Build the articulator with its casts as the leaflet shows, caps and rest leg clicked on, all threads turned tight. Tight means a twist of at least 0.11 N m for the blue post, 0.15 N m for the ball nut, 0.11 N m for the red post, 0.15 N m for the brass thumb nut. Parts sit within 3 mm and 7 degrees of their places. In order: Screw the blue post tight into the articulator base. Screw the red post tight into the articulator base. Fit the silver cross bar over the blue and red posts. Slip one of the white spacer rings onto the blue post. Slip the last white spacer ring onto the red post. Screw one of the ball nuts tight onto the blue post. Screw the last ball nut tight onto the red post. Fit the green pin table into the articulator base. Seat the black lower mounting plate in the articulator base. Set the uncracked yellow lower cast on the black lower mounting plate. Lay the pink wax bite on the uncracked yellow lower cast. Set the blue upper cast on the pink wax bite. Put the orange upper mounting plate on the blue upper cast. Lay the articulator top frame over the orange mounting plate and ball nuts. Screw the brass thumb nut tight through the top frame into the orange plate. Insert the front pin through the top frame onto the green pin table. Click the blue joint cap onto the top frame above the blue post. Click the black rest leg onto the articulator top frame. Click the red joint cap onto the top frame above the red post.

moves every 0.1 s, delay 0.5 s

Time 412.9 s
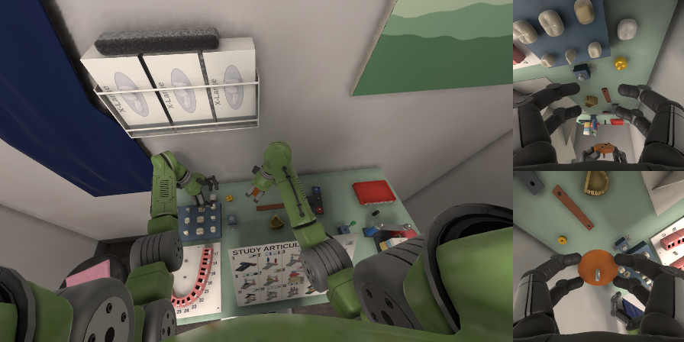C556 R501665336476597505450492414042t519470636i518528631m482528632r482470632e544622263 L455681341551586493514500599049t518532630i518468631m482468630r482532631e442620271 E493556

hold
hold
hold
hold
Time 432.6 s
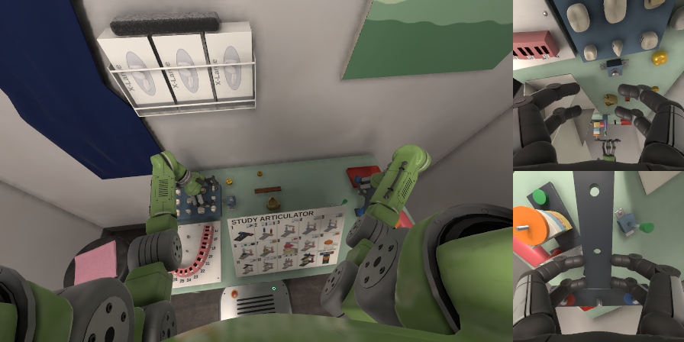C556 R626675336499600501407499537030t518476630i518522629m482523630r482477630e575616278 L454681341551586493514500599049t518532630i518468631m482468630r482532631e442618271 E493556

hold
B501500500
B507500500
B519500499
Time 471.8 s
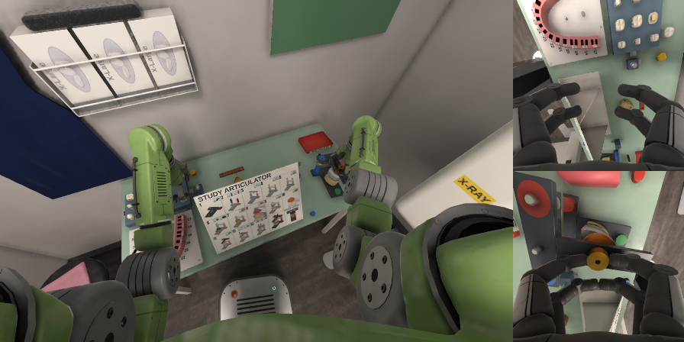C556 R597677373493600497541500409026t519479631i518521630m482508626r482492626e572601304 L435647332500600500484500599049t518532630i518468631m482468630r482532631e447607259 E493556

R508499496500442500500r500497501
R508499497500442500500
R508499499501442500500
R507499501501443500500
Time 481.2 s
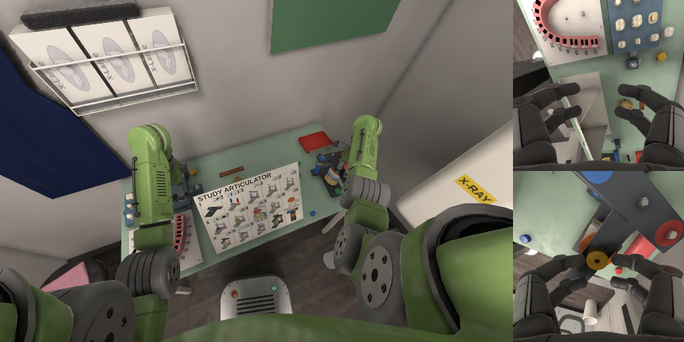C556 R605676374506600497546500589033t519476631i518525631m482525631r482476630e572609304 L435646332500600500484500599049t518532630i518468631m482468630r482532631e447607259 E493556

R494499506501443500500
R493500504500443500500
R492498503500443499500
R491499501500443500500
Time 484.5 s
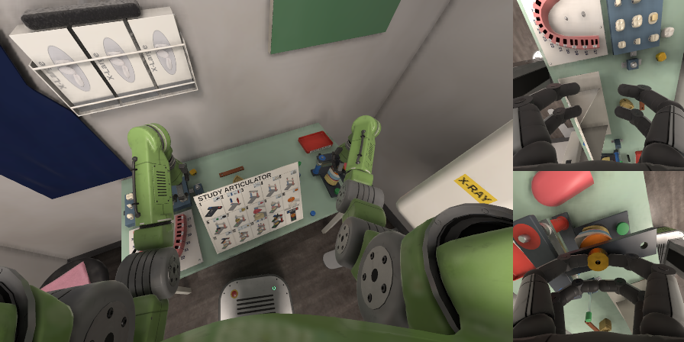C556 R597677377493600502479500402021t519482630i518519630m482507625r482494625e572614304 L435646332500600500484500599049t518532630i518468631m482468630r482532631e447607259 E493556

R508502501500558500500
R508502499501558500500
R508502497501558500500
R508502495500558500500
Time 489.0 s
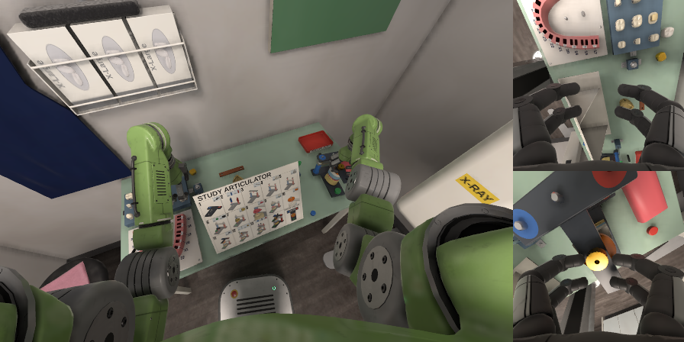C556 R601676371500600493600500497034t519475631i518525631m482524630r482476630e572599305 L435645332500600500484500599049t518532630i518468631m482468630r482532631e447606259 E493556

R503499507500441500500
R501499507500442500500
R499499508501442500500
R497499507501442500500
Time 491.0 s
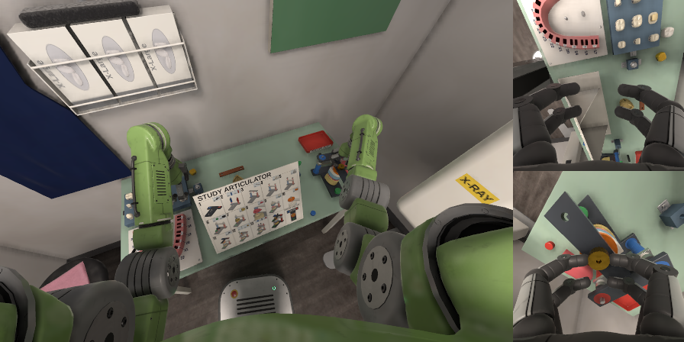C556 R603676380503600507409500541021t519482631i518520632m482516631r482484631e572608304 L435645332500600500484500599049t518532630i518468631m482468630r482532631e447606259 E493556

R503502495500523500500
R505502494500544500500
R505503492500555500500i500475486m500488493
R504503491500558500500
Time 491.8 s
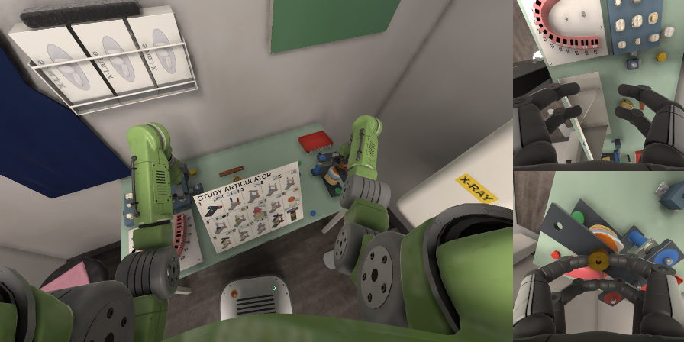C556 R605676379505600505433500575020t518482630i518519630m482506626r482494626e572607305 L435645332500600500484500599049t518532630i518468631m482468630r482532631e447606259 E493556

R496503491499558500500
R494503491499558500500e500496501
R493503493500559500500e499501500
R493503494499556500500e500501501
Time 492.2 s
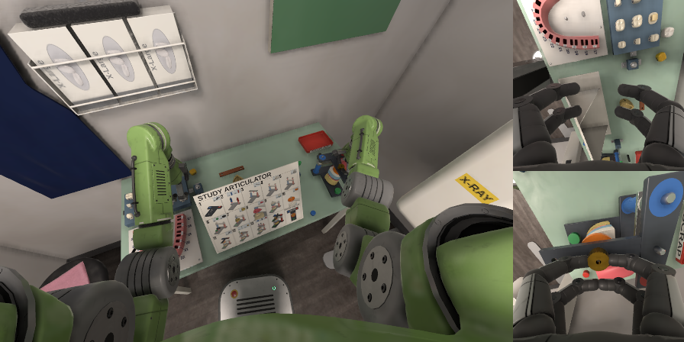C556 R606677376507600500510499600020t518482630i518519630m482506626r482494626e572604305 L435646332500600500484500599049t518532630i518468631m482468630r482532631e447606259 E493556

R494503495499544500500e500500501
R495503497499532500500e500502501
R496503498499526500500e500503501
R496503498499524500500
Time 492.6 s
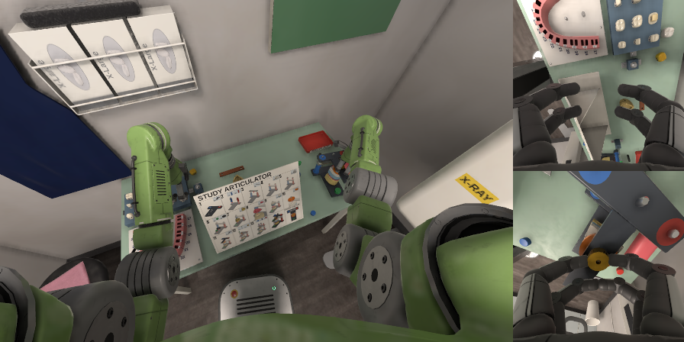C556 R604676372504600495580500560020t518482630i518519630m482506626r482494626e573602305 L435645332500600500484500599049t518532630i518468631m482468630r482532631e447606259 E493556

R497503498499524500500
R497503498499524500500
R497503499500524500500
R497503499500524500500
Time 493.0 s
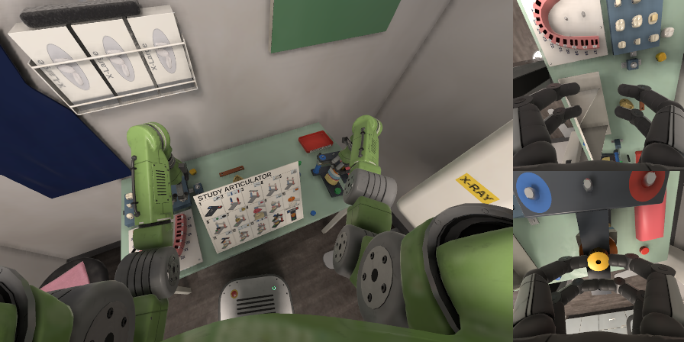C556 R602676372501600494600500506020t518482630i518519630m482506626r482494626e572602305 L435645332500600500484500599049t518532630i518468631m482468630r482532631e447606259 E493556

R497503499499524501500
R497503499499523501500i499475486m500488492r500512492
R498503499499515500500i499475486
Ri499475486
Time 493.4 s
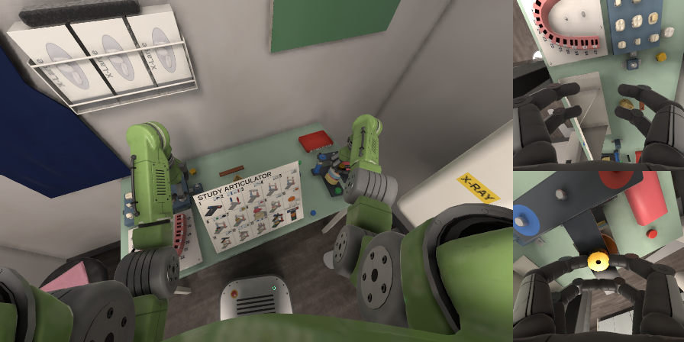C556 R600676372499600494596500473020t518482630i518519630m482506626r482494626e572600305 L435645332500600500484500599049t518532630i518468631m482468630r482532631e447606259 E493556

Ri498475486
Ri498475486
Ri498475486
Ri498475486
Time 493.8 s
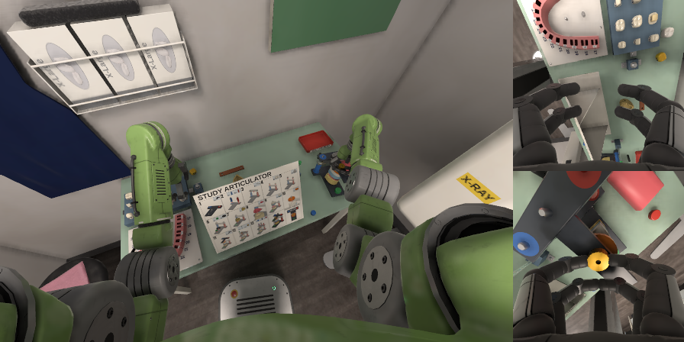C556 R599676372497600495584500445020t517482630i518519630m482506626r482494626e572599305 L435645332500600500484500599049t518532630i518468631m482468630r482532631e447606259 E493556

Ri498475486
Ri498475486
R500503497500502501500i498475486
R500503498500505501500i498475486
R499503498499508501500i498475486
Rt501516490i498475486
Ri498475486e499510499
Ri498475486e499511498
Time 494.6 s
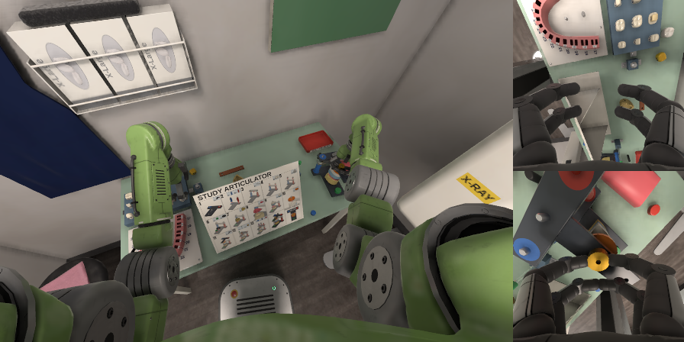C556 R599676372497600495583500444020t517482630i518519630m482506626r482494626e572599305 L435645332500600500484500599049t518532630i518468631m482468630r482532631e447606259 E493556

Ri497475486
Ri497475486
Ri497475486
Ri497475486
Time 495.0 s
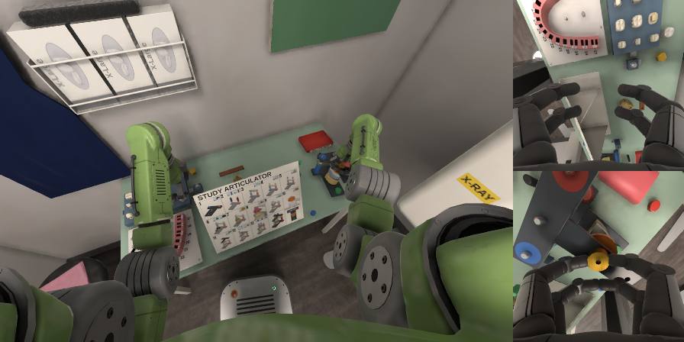C556 R598676373496600495579500439020t518482630i518519630m482506626r482494626e572599305 L435645332500600500484500599049t518532630i518468631m482468630r482532631e447606259 E493556

Ri497475486
Rt500512493i498480490m500491494r500510494
R500502497t500504498i499493497m500497498r500504498
R500501497t500499500i500500501m500501500r500499500
R500501498t500499500i500501500
Rt500498500i500502500m500502500r500498500
R500500498500501500500t500498500i500502500m500502500r500497500
Rt500495500i500506500m500508501r500492501
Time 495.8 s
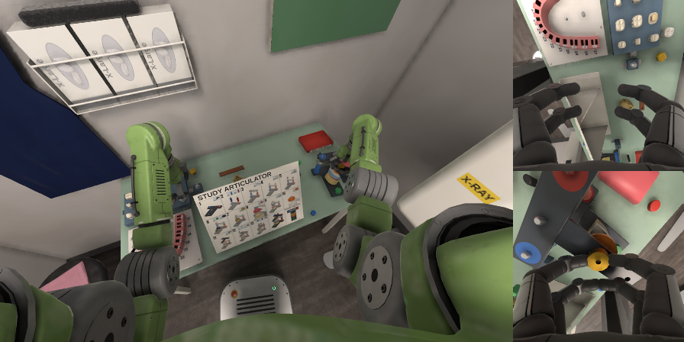C556 R598676372496600495579500439021t518482630i518518630m482506626r482494626e572600305 L435645332500600500484500599049t518532630i518468631m482468630r482532631e447606259 E493556

Rt500490501i500510500m500516503r500484503
Rm500515503r500485503
Rt500495502i500505500m500511503r500489503
Rt500498501i500501500m500506502r500494502
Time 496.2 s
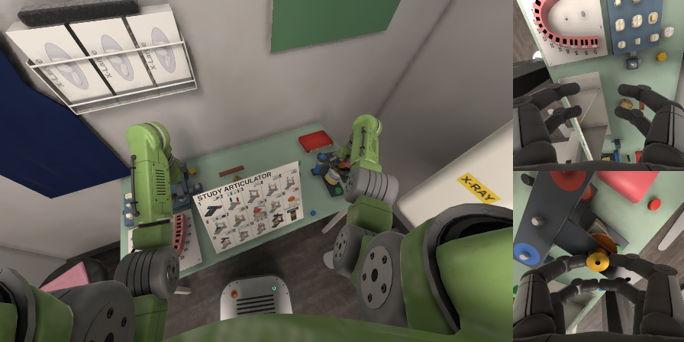C556 R598676372495600495579500438025t518479630i518520630m482508626r482492626e572600305 L435645332500600500484500599049t518532630i518468631m482468630r482532631e447605259 E493556

Rt501500500i500498500
Rt500500499i500497500
hold
Rt500501500m500501500
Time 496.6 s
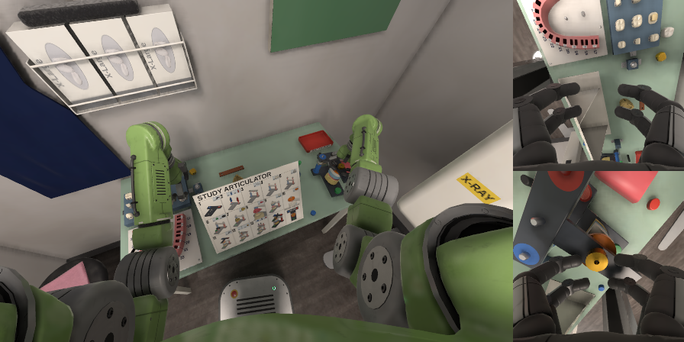C556 R598676372495600495578500438043t518471631i518529630m482523629r482476629e572600305 L435645332500600500484500599049t518532630i518468631m482468630r482532631e447605259 E493556

R499496499t500502500
R499491499t500502500
R495486500500496500500
R488483501501489500500t500501500
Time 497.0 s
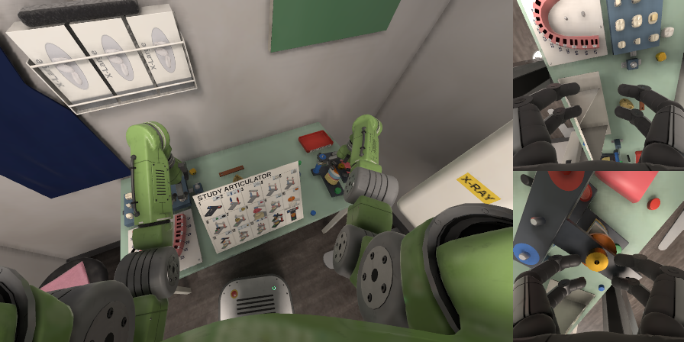C556 R598676372495600495578500438041t518471630i518527630m482526630r482474631e572600305 L435645332500600500484500599049t518532630i518468631m482468630r482532631e447605259 E493556

R478487504502480500500
R470494507502470500500
R464499508502464501500
R463500508502462501500
R463501508502463500500
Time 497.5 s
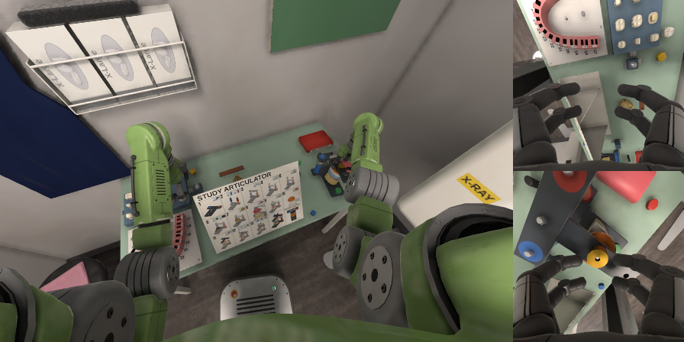C556 R597673372496600495581500441038t518473630i518527630m482527630r482474631e571599304 L435645332500600500484500599049t518532630i518468631m482468630r482532631e447605259 E493556

R463501509503462500500
R463502508503462500500
R464502508502463500500
R468503507501467500500
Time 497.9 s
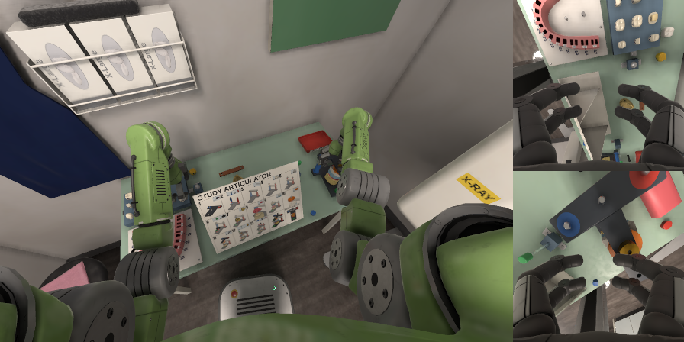C556 R585670376497600496598502481038t518473630i518527630m482527630r482474631e564601304 L435645332500600500484500599049t518532630i518468631m482468630r482532631e447605259 E493556

R473505506501471500500
R480505504501479500500
R487504503501486500500
R494502501501493500500
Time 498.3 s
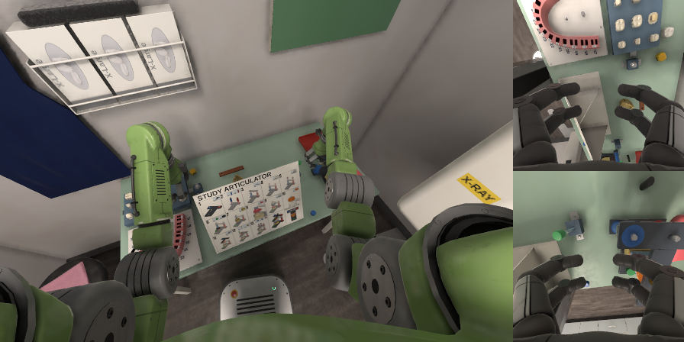C556 R569671380499600499593501536038t518473630i518527630m482527630r482474631e557603304 L435645332500600500484500599049t518532630i518468631m482468630r482532631e447605259 E493556

hold
hold
hold
hold
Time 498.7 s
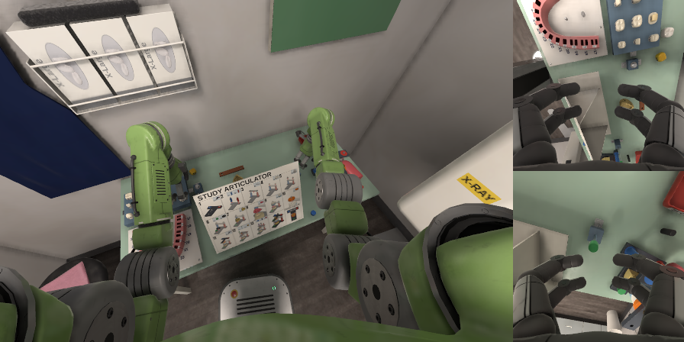C556 R559673383500600500574500568038t518473630i518527630m482527630r482474631e553605306 L435645332500600500484500599049t518532630i518468631m482468630r482532631e447605259 E493556

hold
hold
R500503498t500503500i500497500m500497500r500503500e500496502
R500509497t500502499i500497499m500497499r500503499
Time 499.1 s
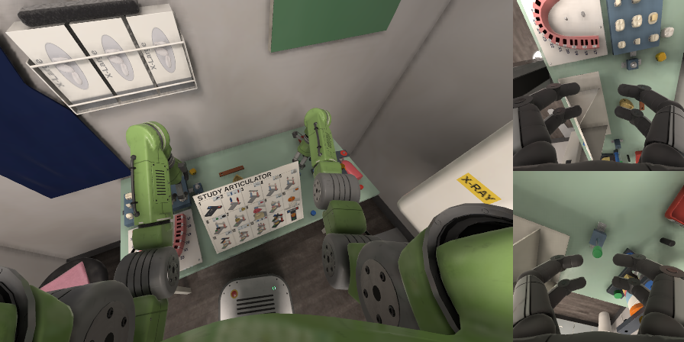C556 R558674383500600500571500570038t518473630i518527630m482527630r482474631e553605306 L435645332500600500484500599049t518532630i518468631m482468630r482532631e447605259 E493556

R499516498t500507498i500489496m500489496r500511496
R499520498t500503500i500497500m500497500r500503500
R500516499t500504499i500493498m500493498r500507498
R500511499t500498501i500503502m500502502r500497502
Rt500501499i500496499m500496499r500504499
Rt500499501i500503502m500503502r500496502
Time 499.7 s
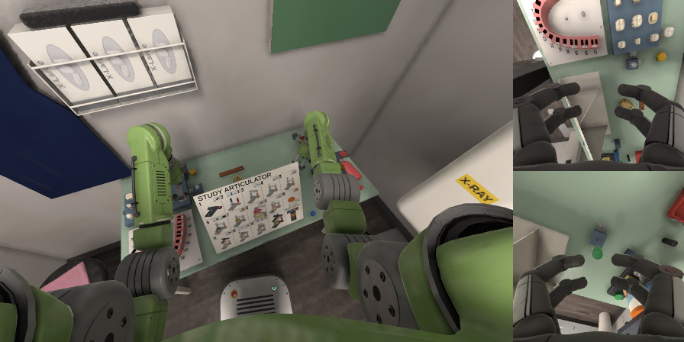C556 R558679383500600500571500570030t518476630i518522629m482523629r482478629e553606306 L435646332500600500484500599049t518532630i518468631m482468630r482532631e447606259 E493556

R500499498t500500501
hold
hold
Ri500501500
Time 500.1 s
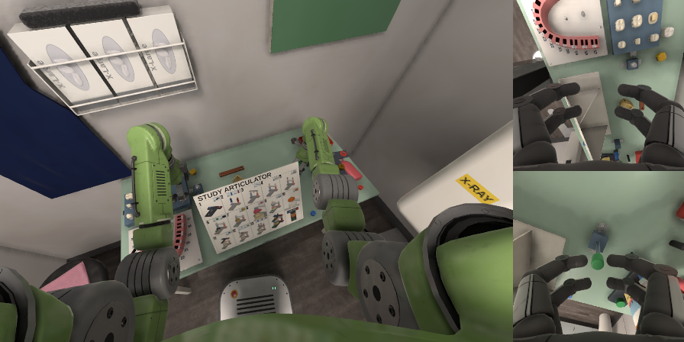C556 R558684383500600500571500570025t518478630i518519629m482519629r482481629e553607306 L435646332500600500484500599049t518532630i518468631m482468630r482532631e447606259 E493556

Rt500506500i500495500m500495500r500505500
Ri500495500
Ri500495500m500495500r500505500
Rt500503500i500495500m500495500r500505500
Ri500495500m500495500r500505500
Rt500502500i500495500m500495500r500505500
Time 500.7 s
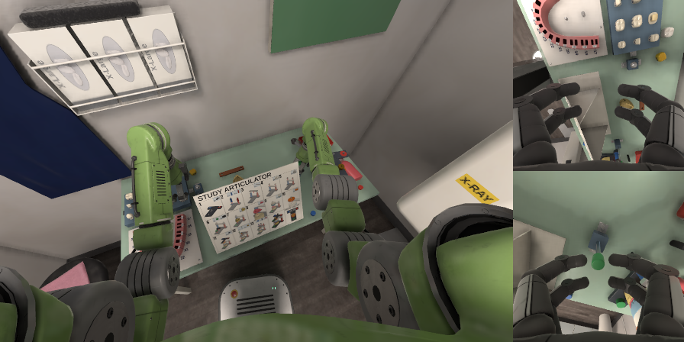C556 R558684383500600500571500570027t518478631i518521630m482521631r482478631e553607306 L435646332500600500484500599049t518532630i518468631m482468630r482532631e447606259 E493556

Rt500498500i500501500m500495500r500505500
Rt500501498i500497498m500497498r500503498
Rt500504497i500493496m500495496r500505496
Rt500507497i500489495m500493495r500507495
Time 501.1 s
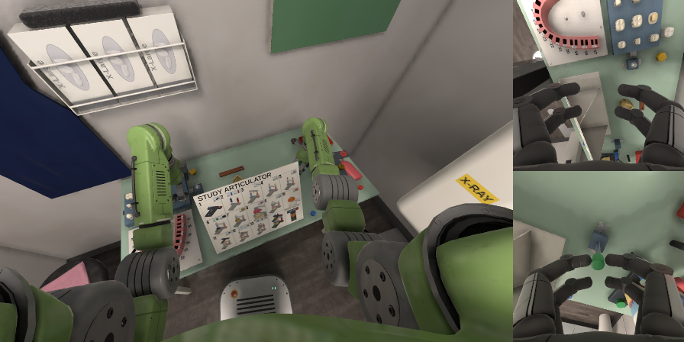C556 R558684383500600500571500570015t518485631i518515631m482515631r482484631e553607306 L435646332500600500484500599049t518532630i518468631m482468630r482532631e447606259 E493556

R500495499
R500490499t500507497i500489495m500495498r500506498
R500479499t500508497m500495499
R501467498
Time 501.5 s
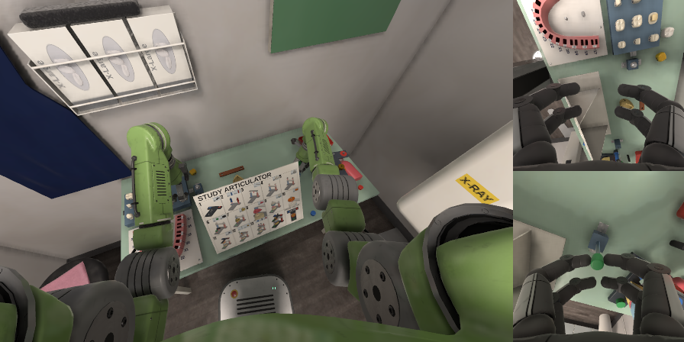C556 R558684383500600500571500570013t518484630i518514630m482510630r482490630e553607306 L435646332500600500484500599049t518532630i518468631m482468630r482532631e447606259 E493556

R506462496500492500500m500495498
R514468493500478500500
R520476491499467500500
R523482490499462500500
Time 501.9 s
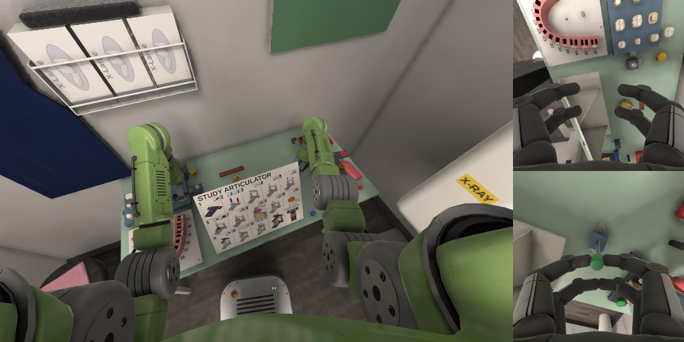C556 R558682383500600500571500570011t518485630i518512630m482506627r482494627e553606306 L435646332500600500484500599049t518532630i518468631m482468630r482532631e447606259 E493556

R524485490499460500500
R524486490499460500500
R524485490500460500500
R524485490500460500500
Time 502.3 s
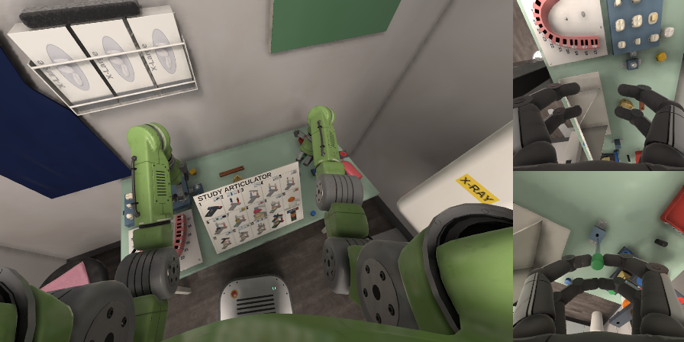C556 R562668381500600501555499583010t518486631i518512631m482506628r482493628e555603303 L435646332500600500484500599049t518532630i518468631m482468630r482532631e447606259 E493556

R523486489500460500500e510505498 Le500499501
R523484490500460500500
R524485490499460500500
R524484490499459499500
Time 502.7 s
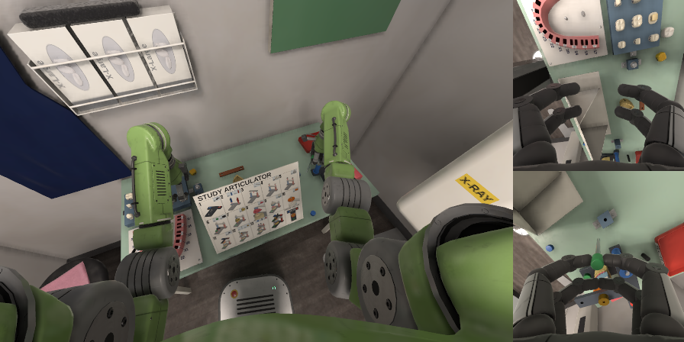C556 R572662377500600500501500600010t518486631i518512631m482506628r482493628e559604301 L435646332500600500484500599049t518532630i518468631m482468630r482532631e447606259 E493556

R523486490500459500500
R523486490500460500500
R524485490500460500500
R524486489500460500500
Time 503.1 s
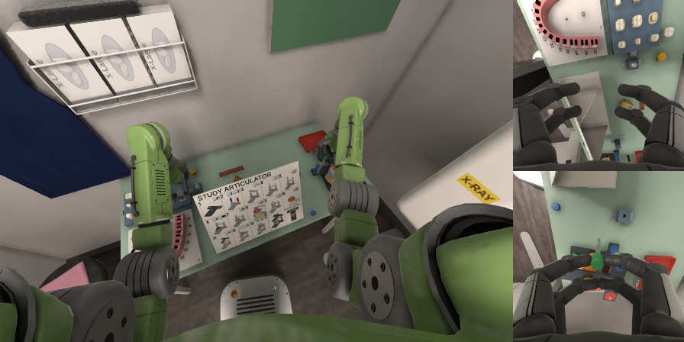C556 R582655373500600501446499584010t518486631i518512631m482506628r482493628e563604299 L435645332500600500484500599049t518532630i518468631m482468630r482532631e447605259 E493556

R523489489500463500500
R520492491500468499500
R515495493500476499500
R510497495500484500500
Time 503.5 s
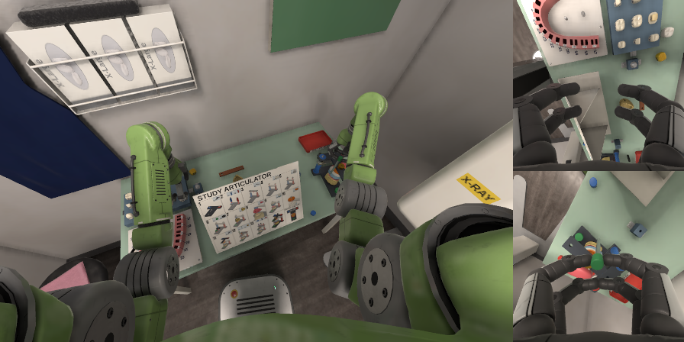C556 R592649370500600500408500540010t518486631i518512631m482506628r482493628e568604298 L435645332500600500484500599049t518532630i518468631m482468630r482532631e447605259 E493556

R505498497500491500500
hold
hold
hold
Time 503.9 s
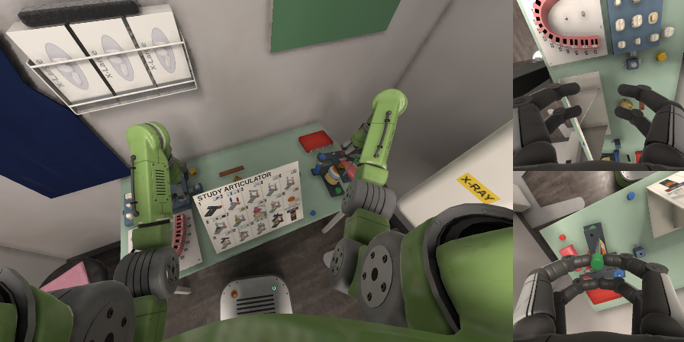C556 R601645366500600500400500490010t518486631i518512631m482506628r482493628e571604298 L435645332500600500484500599049t518532630i518468631m482468630r482532631e447605259 E493556

hold
hold
hold
hold
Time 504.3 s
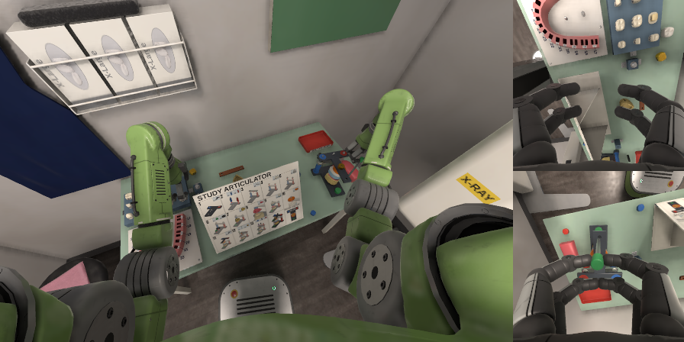C556 R604645365500600500402500479010t518486631i518512631m482506628r482493628e572604298 L435645332500600500484500599049t518532630i518468631m482468630r482532631e447605259 E493556

R499500498
R498502498500500499500
R497504497
R497504497501500499500
R497504497501500499500
R497504498501500499500
R498505498
R499505499
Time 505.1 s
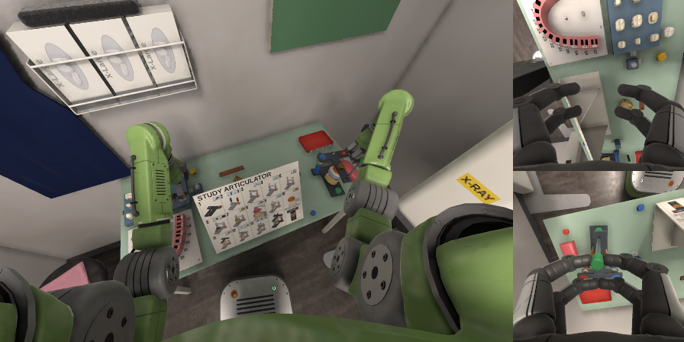C556 R603646365501600500402501479010t518486631i518512631m482506628r482493628e572606298 L435645332500600500484500599049t518532630i518468631m482468630r482532631e447605259 E493556

R500505499
R500505499
R499505498
R499503499
